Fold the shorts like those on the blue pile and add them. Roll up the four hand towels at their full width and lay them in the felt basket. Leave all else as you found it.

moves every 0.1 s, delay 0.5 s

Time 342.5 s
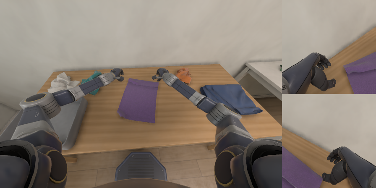C551 R536636405485590541502458591045t515516624i521577626m504577625r487577622l473579609e590597296 L458636405520590539491542410045t515484624i521424625m504423625r487422622l472421609e401581300 E500552

R496499497500497500500 L497500488500497500500 B506515485
R497499496500497500500 L497499488500497500500 B506515485
R497498496500497500500 L498499488500497500500e497504494 B506514485
R497499496500497500500 L498499489500497500500 B507514485
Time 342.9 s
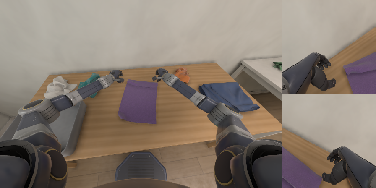C551 R534636404483590541497458591045t515516624i521577626m504577625r487577622l473579609e591596296 L456636400517590540496542409045t515484624i521424625m504423625r487422622l472421609e399585294 E500552

R497500497500497501500 L498500490500498500500 B506513486
R497500497500497500500 L498500490500498500500 B506513487
R498499496500498500500 L498499490500498500500 B505512488
R498498496500498500500 L499498491500498500500 B505511488
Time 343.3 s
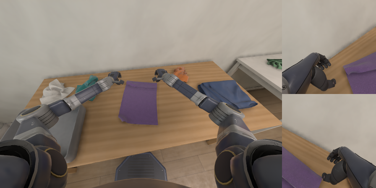C551 R533636403482590540493458591045t515516624i521577626m504577625r487577622l473579609e592595296 L455636395515590541500542409045t515484624i521424625m504423625r487422622l472421609e397590290 E500552

R498499497500498500500 L498499492500498500500 B504510489
R498500498 L500499492500498500500 B504509491
R498500498500499500500 L499500493 B503507492
R498499497500498500500 L500499495500499500500 B503506493
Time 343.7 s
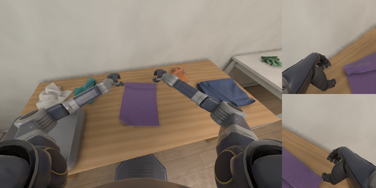C551 R531636402480590539489458590045t515516624i521577626m504577625r487577622l473579609e593594296 L454636391514590542503542409045t515484624i521424625m504423625r487422622l472421609e395592286 E500552

L500499496 B502505495
L500499496500499500500 B502504497
B501502498
hold
